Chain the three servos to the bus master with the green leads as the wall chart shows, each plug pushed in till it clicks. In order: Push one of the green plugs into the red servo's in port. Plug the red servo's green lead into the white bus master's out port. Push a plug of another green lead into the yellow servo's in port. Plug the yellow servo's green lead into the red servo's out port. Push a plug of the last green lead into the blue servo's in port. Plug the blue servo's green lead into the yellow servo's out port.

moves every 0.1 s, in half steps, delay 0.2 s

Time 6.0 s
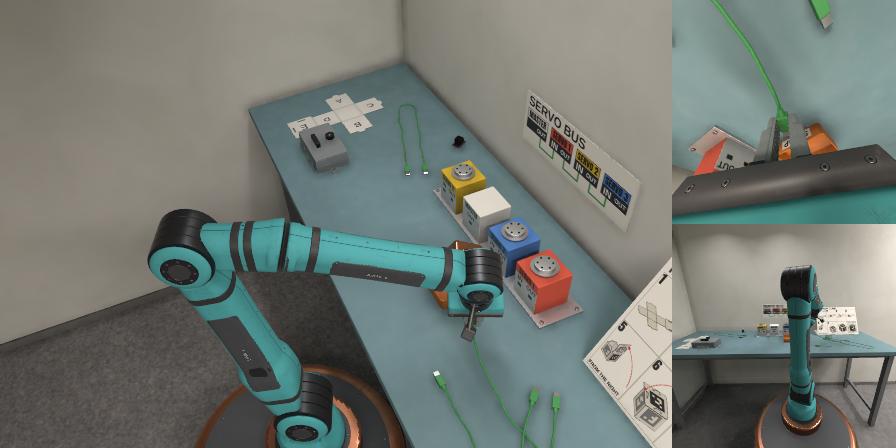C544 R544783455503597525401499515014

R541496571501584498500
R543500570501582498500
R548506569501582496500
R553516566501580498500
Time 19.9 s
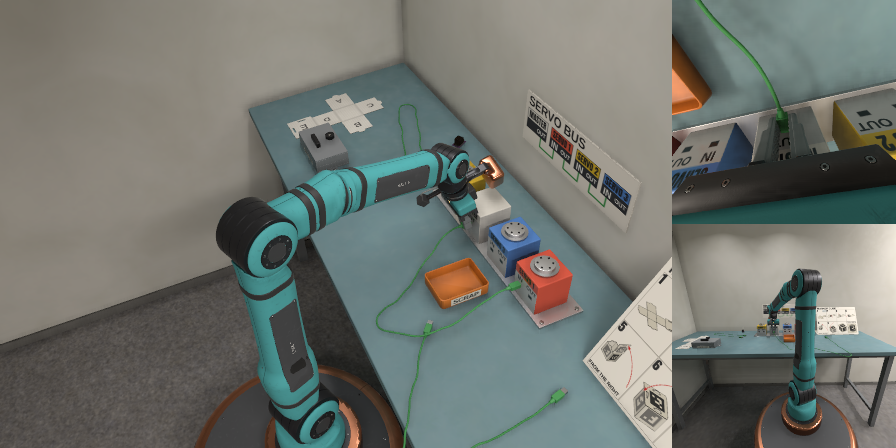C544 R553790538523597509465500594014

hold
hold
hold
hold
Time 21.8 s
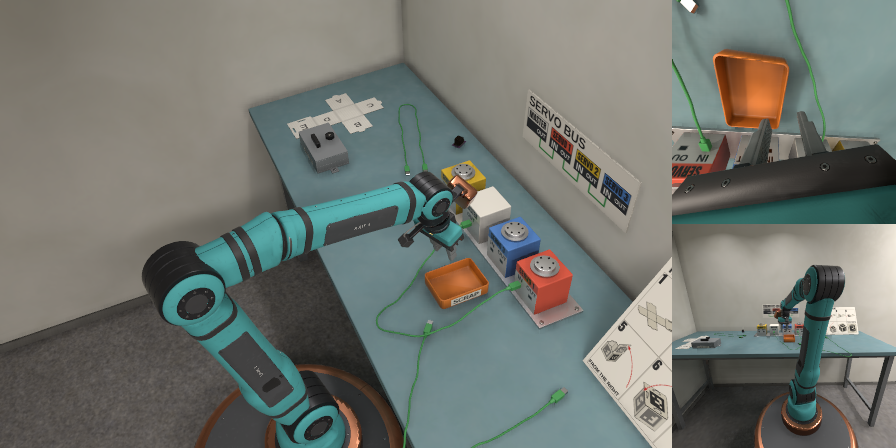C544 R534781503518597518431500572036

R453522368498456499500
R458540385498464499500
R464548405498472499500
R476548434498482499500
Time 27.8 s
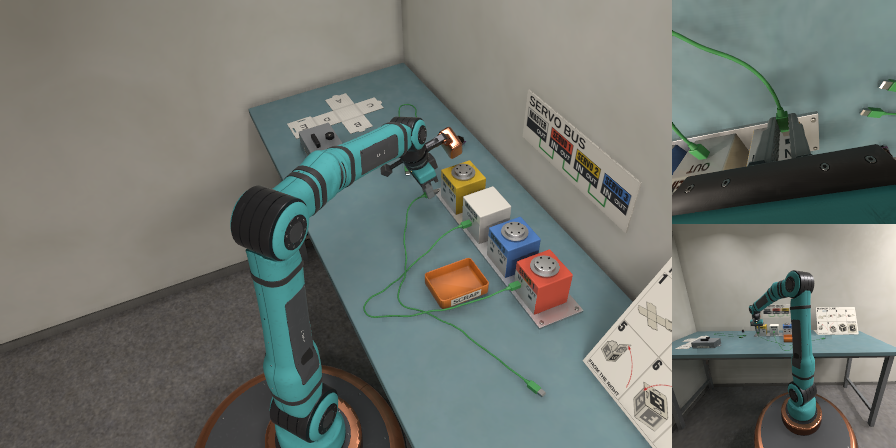C544 R532790570524597509464501593014

hold
hold
hold
hold
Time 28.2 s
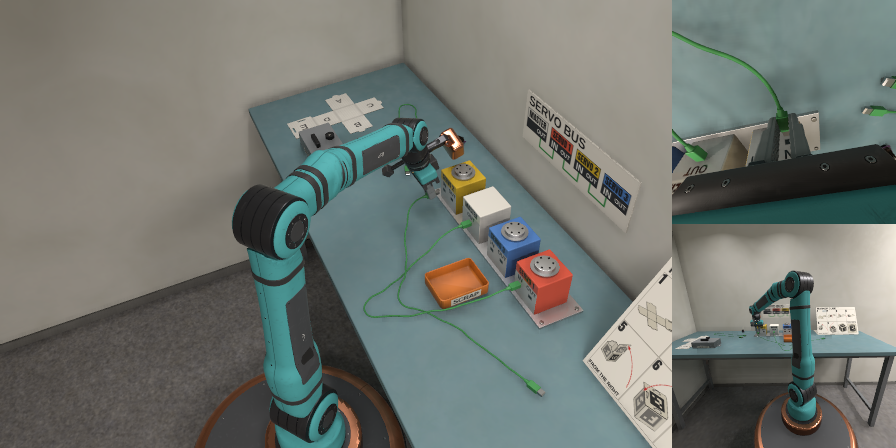C544 R533790570524597509465500594014

hold
R499496496
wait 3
R501498498
R508498500
R516496503
R519496506
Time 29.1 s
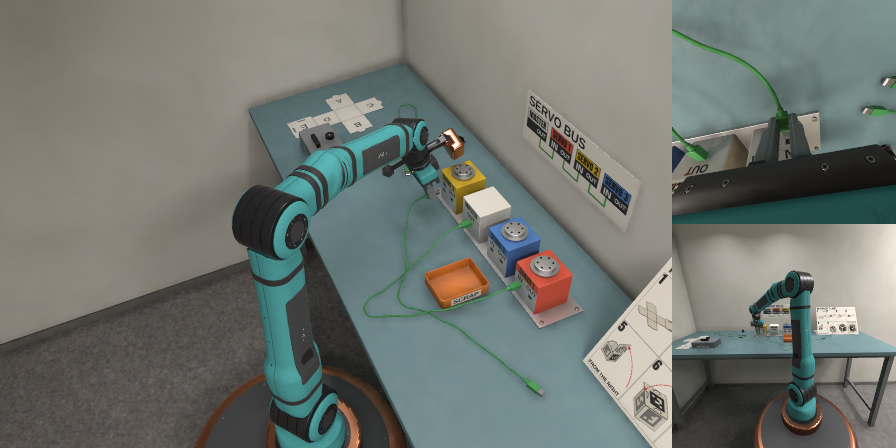C544 R533790569524597509465500594014

R517498505
R515498505
R514498502
R514496502
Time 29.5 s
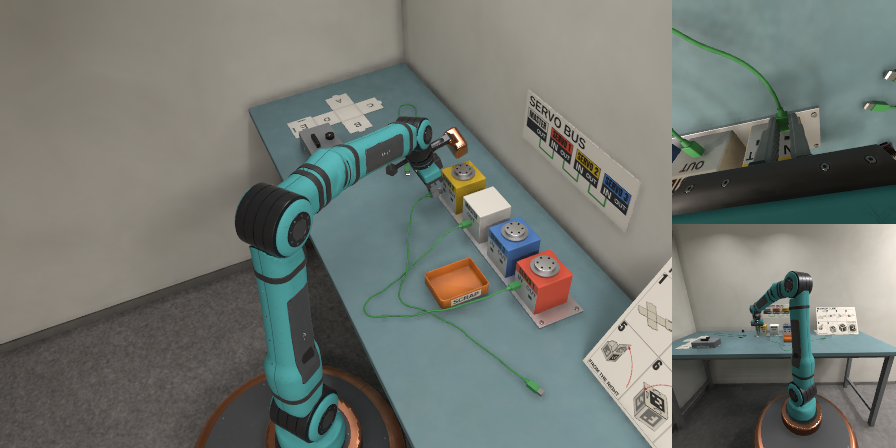C544 R536790570524597509465500594014

R514496502
R515496505
R517496505
R517496505
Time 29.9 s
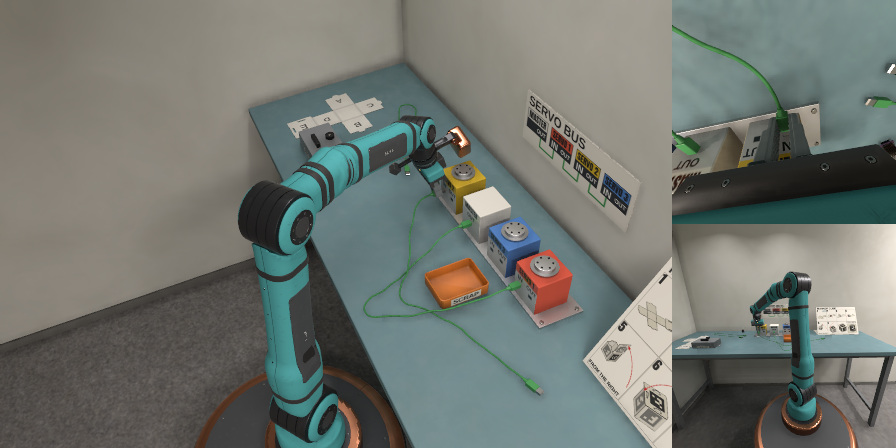C544 R538790571524597509465500594014

R516496503
hold
hold
R502496499
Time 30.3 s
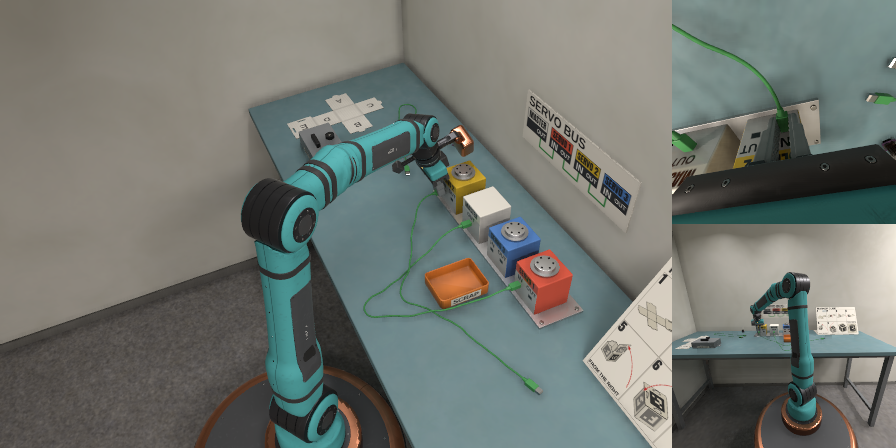C544 R540790572523597508465500594014

R499496498
R497496497
hold
hold
R499496496500500500522
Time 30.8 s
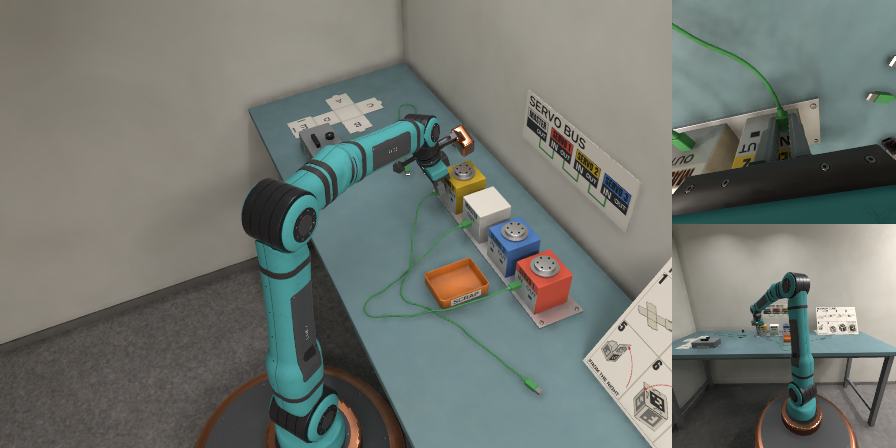C544 R540790572524597509465500594014

hold
hold
R499498498
hold
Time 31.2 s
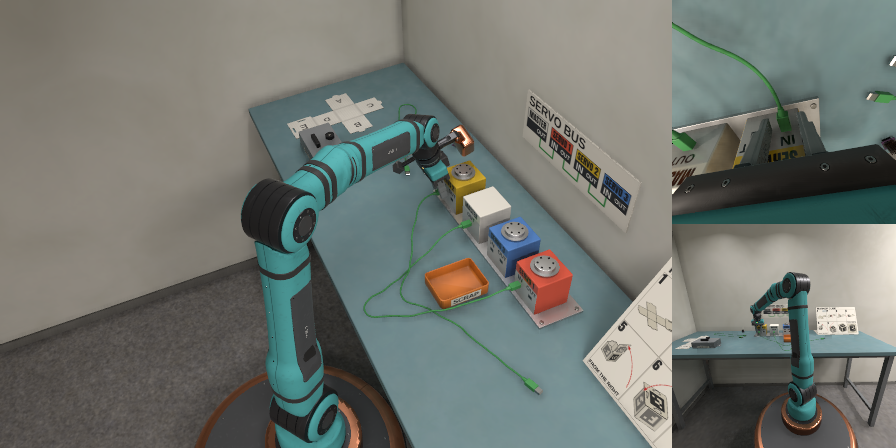C544 R540790572524597509465500594036

hold
R489484495
R479470485500504500500
R474450456500510500500
R476442422500518500500
R493452387500526500500
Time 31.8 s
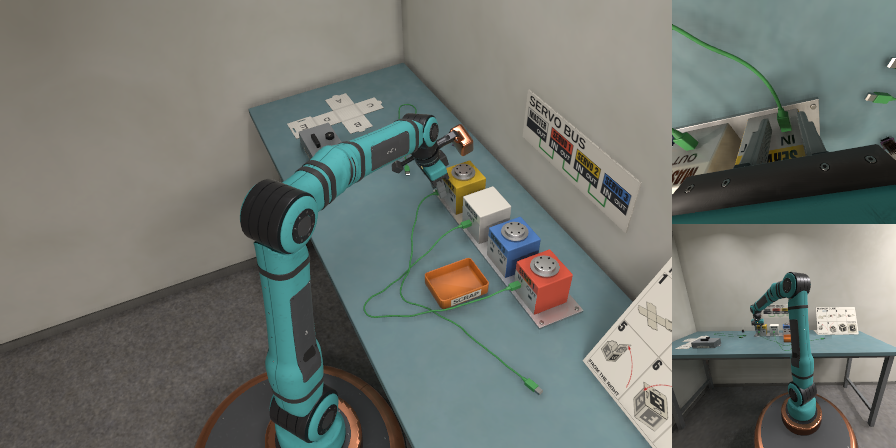C544 R539789571524597509465500594036

R514470366500532500500
R529488356500534500500
R537496352500534500500
R538496349498534499500
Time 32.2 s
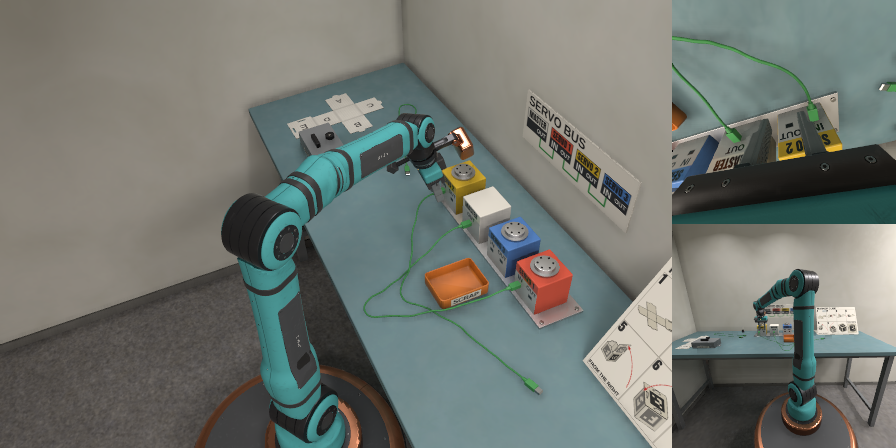C544 R537781557525597506477500597036

R538496349498536499500
R538498349498536499500
R538498349498536499500
R538498349498534499500
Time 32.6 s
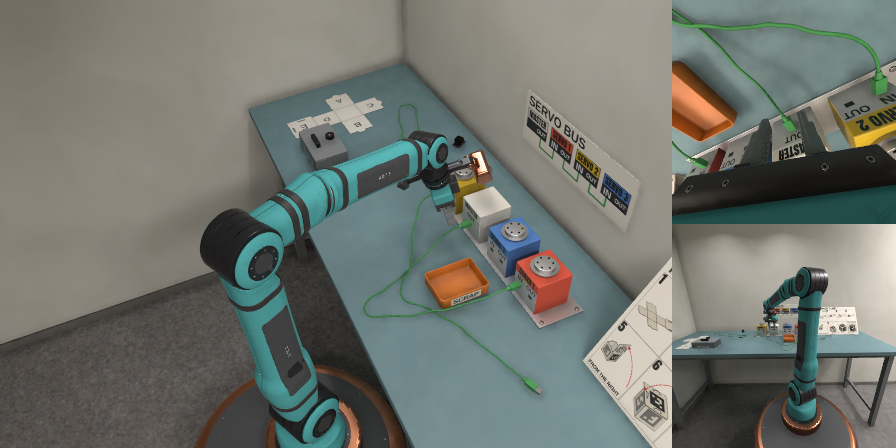C544 R543781533525597501495500600036

R538498349498534499500
R538498349499534498500
R538498349499536498500
R537498350498536499500
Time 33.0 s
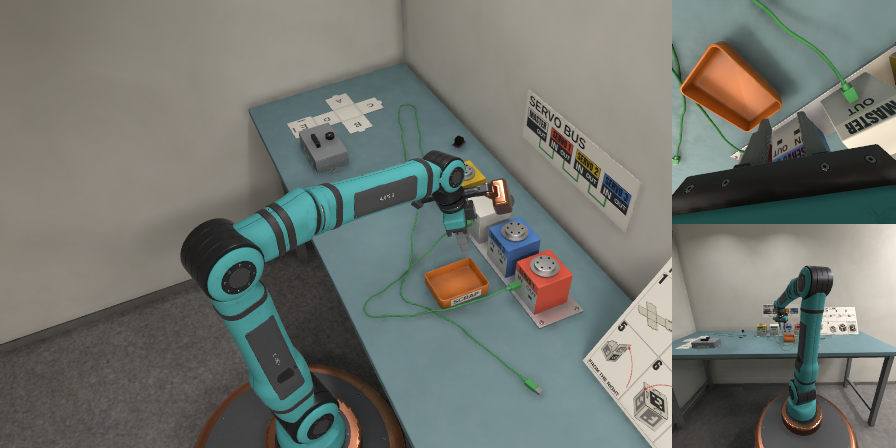C544 R549781509525597497515500599036

R537498350498536499500
R537498350498536499500
R538498349498534499500
R538498349498534499500
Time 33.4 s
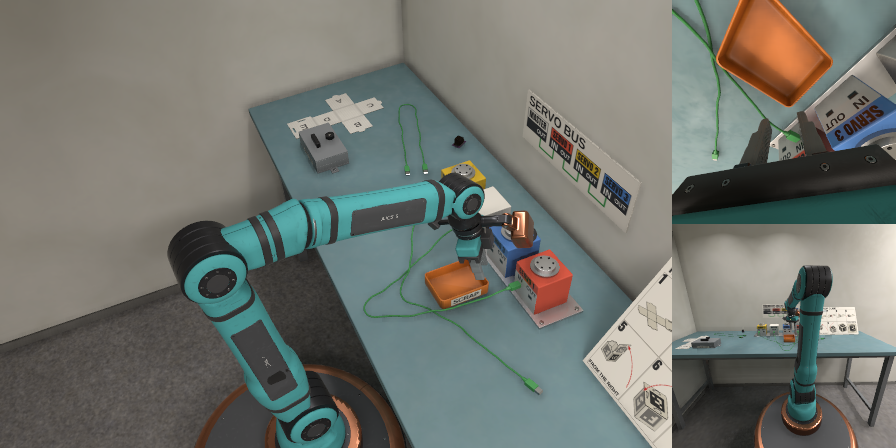C544 R555781485524597492534499594036

R538498349498534499500
R537498350496536499500
R537500350496536499500
R537510352496536499500
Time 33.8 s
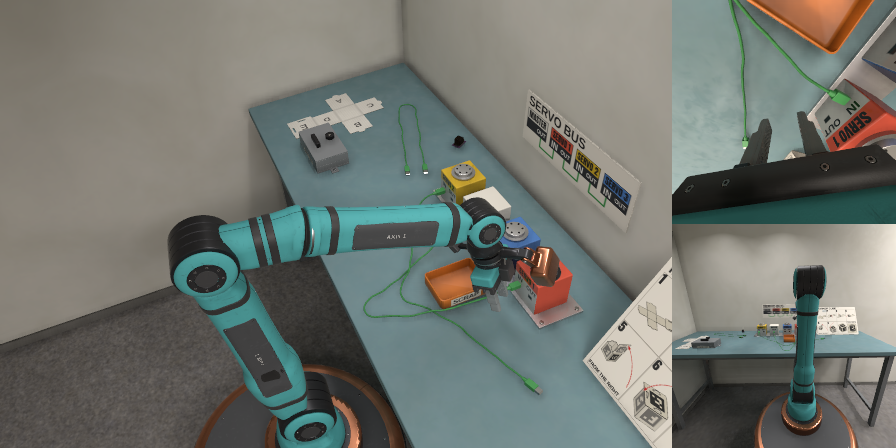C544 R561781462522597488551499586036

R536522356498536499500
R530538375498536499500
R523550398498532499500
R515548429498524499500
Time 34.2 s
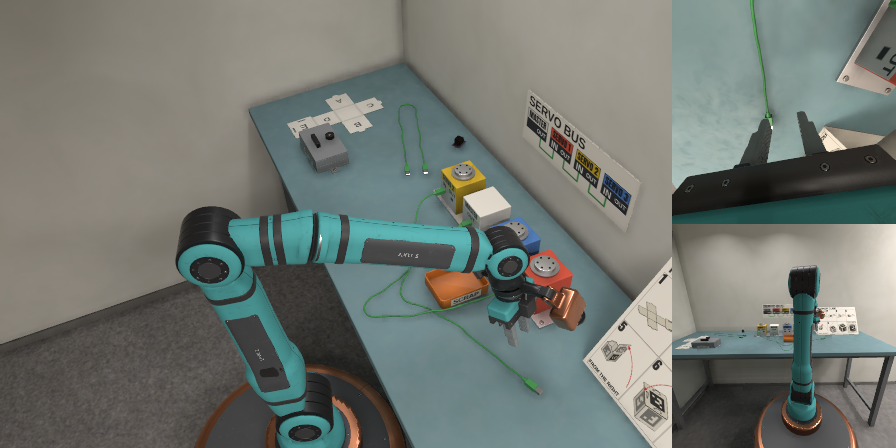C544 R567782438519597483567500574036

R510538453498516499500
R506522475498510499500
hold
hold
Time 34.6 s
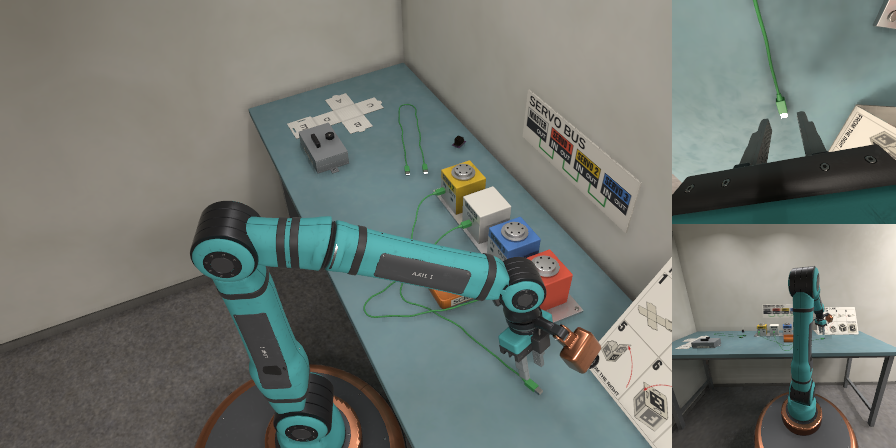C544 R570790424516597481578500563036

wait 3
R498498501
R497498503
hold
hold
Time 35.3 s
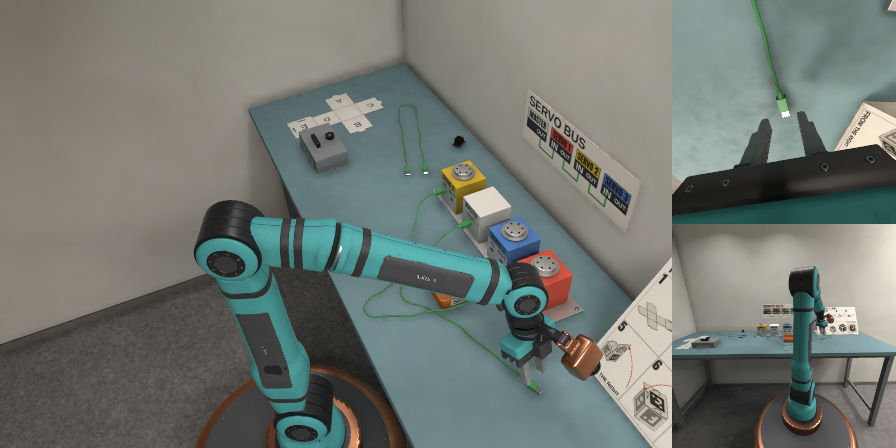C544 R571791423516597480579500561036

hold
hold
R499516502500498500500
R499532504
R499546504
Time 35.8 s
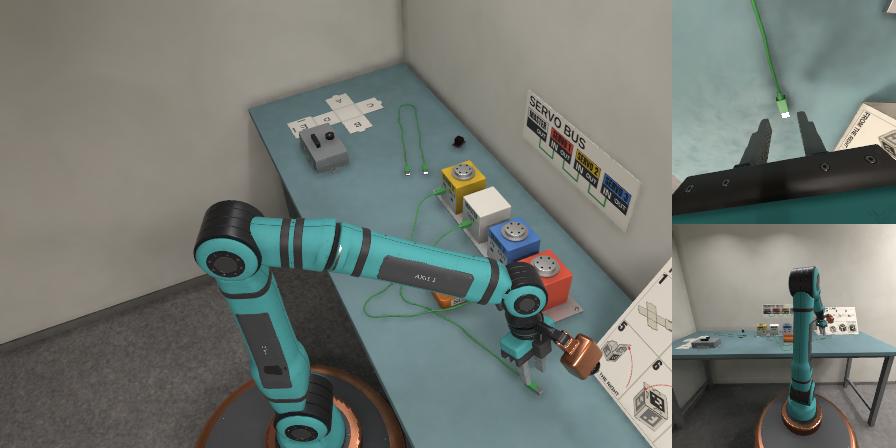C544 R571791423516597480579500561036

R499546502
R500536500
R500526500
R498516499
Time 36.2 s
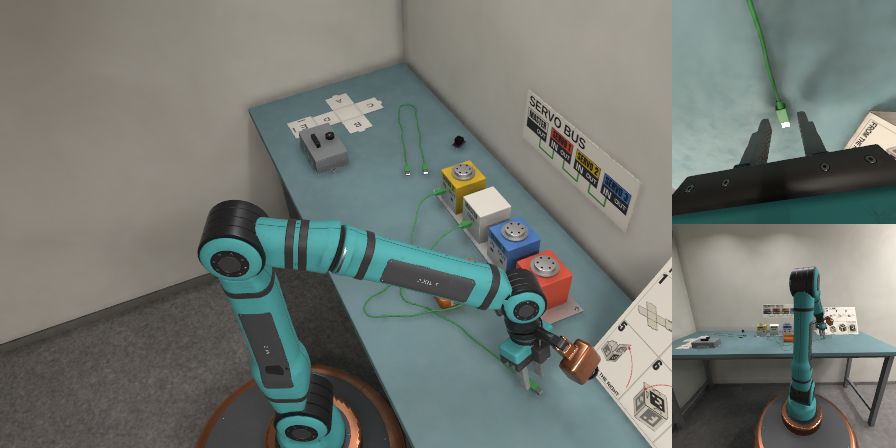C544 R571797424516597480579500562036

hold
hold
hold
R498496501500498500464
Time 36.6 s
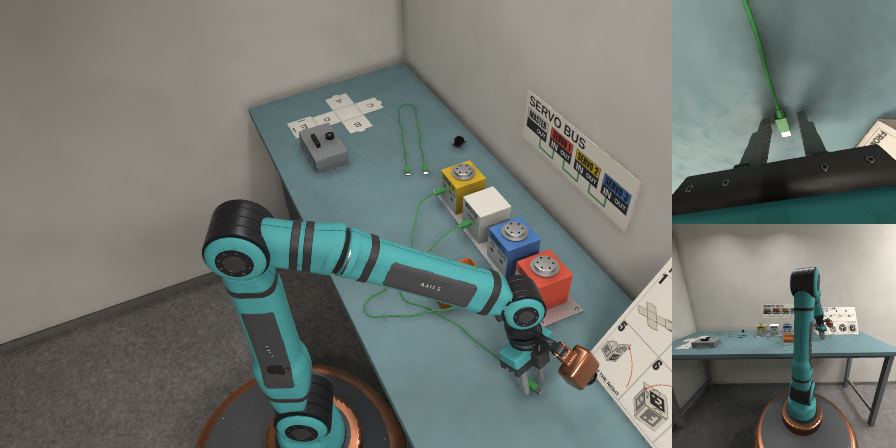C544 R571801424516597480579500562036

hold
hold
hold
hold
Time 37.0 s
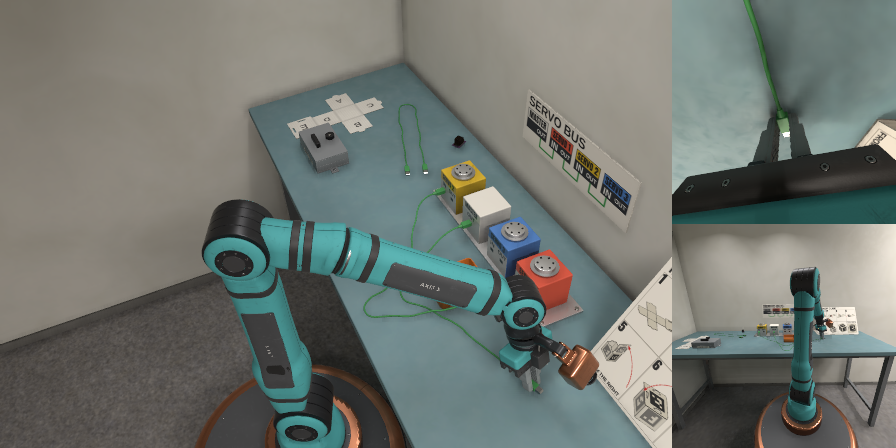C544 R571801424516597480578500562014

hold
R497482503501498498500
R491460510501492498500
R483426522500480500500
R472402537500466500500
R457402560500448500500
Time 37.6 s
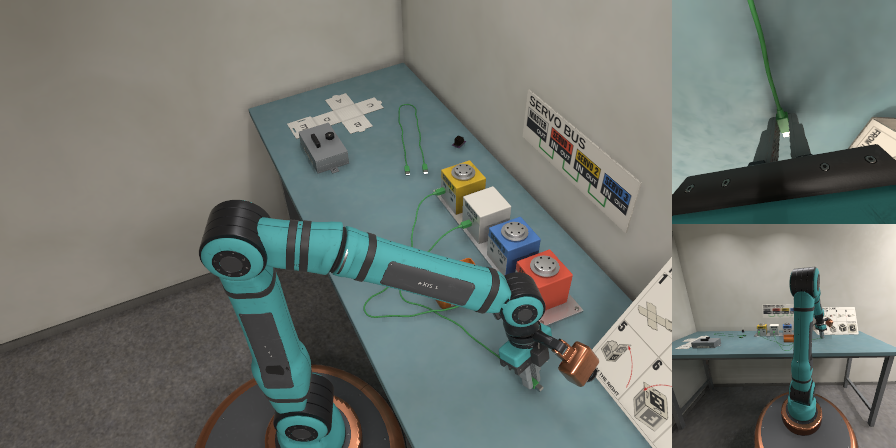C544 R571798424517597480577500564014

R444418579500432500500
R443446596500420500500
R453470607500416500500
R474486613502414501500
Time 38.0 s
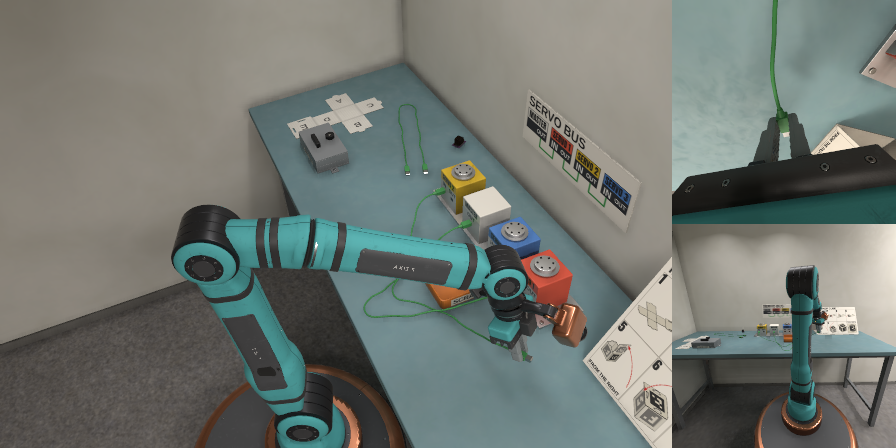C544 R564784434521597485555501583014

R491494619502414501500
R511504621504412501500
R526516619502414501500
R540534600502426501500
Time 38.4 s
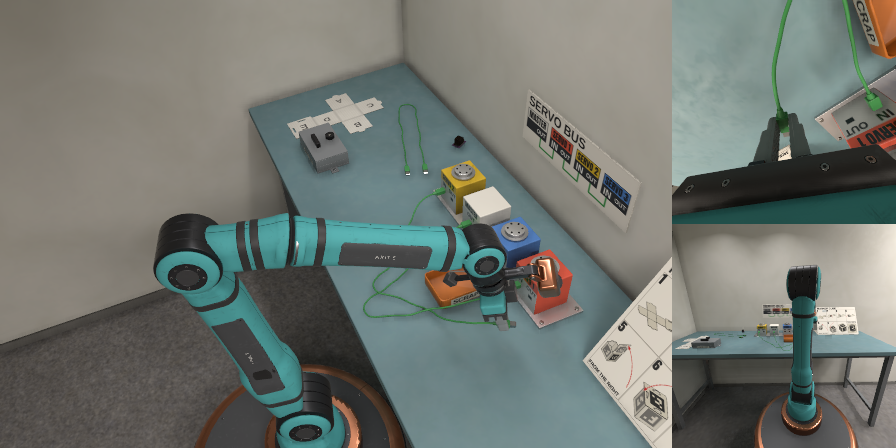C544 R560781452526597496511501599014

R549548578502444501500
R545548550504464499500
R535540528502478499500
R519522512
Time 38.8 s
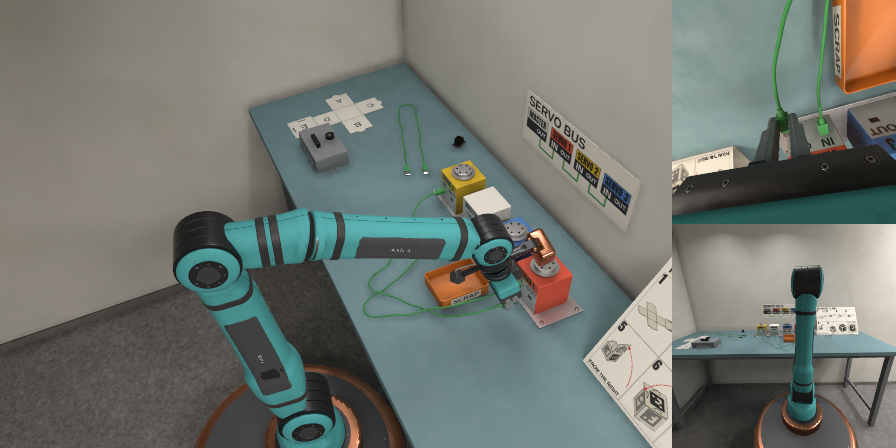C544 R566786468524597506471501596014

R509510505
hold
hold
hold
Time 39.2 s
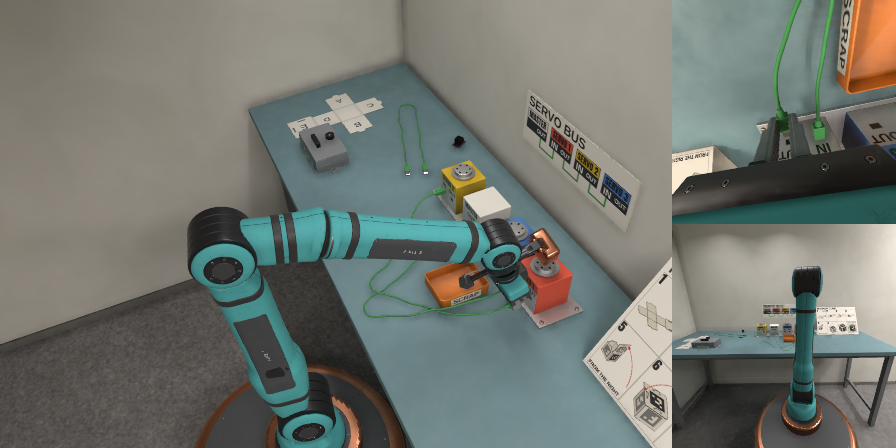C544 R570790470525597509465500594014

hold
R508498502501500502500
R515498507
R520498508
R519498508
R515498507
